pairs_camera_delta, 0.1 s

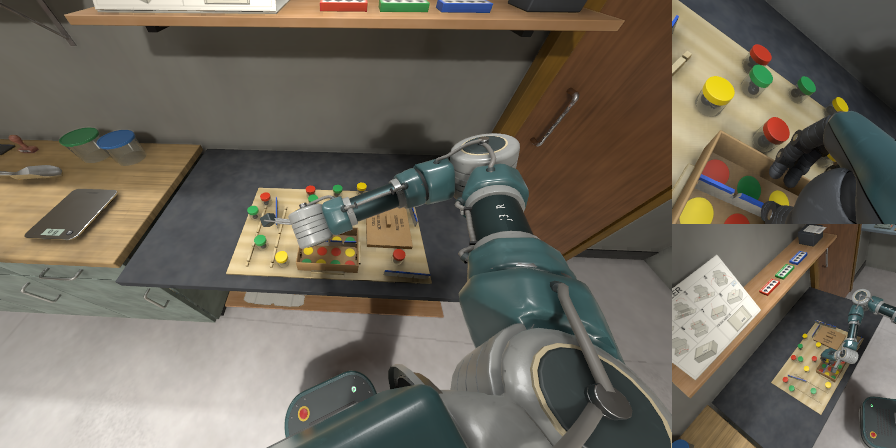R -40 24 653, 3 56 83, 16 -82 54, 19, tips 15 30 125, 23 63 125, 5 64 125, -10 41 60, -22 40 54. Base. Head -21 52. Camera 608, 0 -61 -79

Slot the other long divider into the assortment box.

position x=+25 y=-16 z=+2 rotation rx=-0.1 ry=+4.0 rz=+5.1 grip=+2 thumb thumb_x=+0 thumb_y=-1 thumb_z=+0 index index_x=+1 index_y=+2 index_z=+1 middle middle_x=+1 middle_y=+0 middle_z=+0 ring ring_x=+0 ring_y=+1 ring_z=+3 little little_x=+0 little_y=+0 little_z=+3 | base forward=+0 left=+0 turn_left=+0.0
